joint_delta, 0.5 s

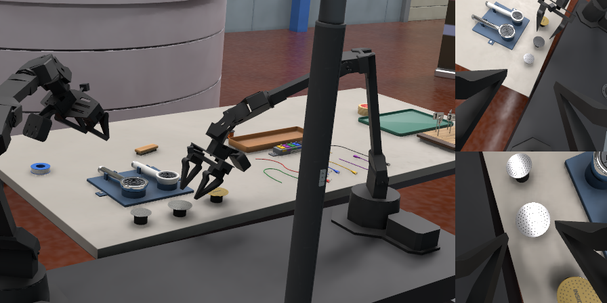R joints 57 12 109 27 36 129, 270 -52 61, 1 50 -86, 100 -3 -1, 66. L joints 39 -32 119 25 63 140, 238 226 250, 14 -60 -79, -96 -27 3, 66. Camera -1165 890 760, 77 -55 -33, -56 -82 7

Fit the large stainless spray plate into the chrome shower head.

R510544479502477495500
